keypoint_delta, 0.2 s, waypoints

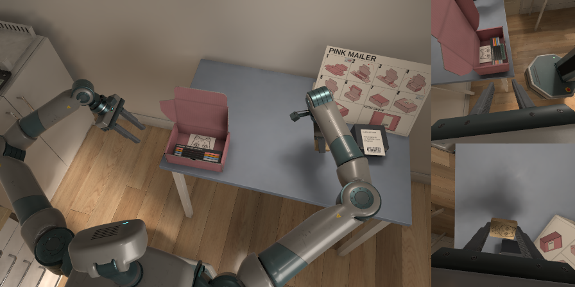R 372 1090 649, 26 97 -2, 10 -1 100, 69. L -323 1067 680, 55 83 -12, -22 0 -98, 50. Base. Camera 1207, -2 86 51, 100 3 0

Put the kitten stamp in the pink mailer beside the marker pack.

R434487486520499528479500500 L499500501500500499501500498 B500501500
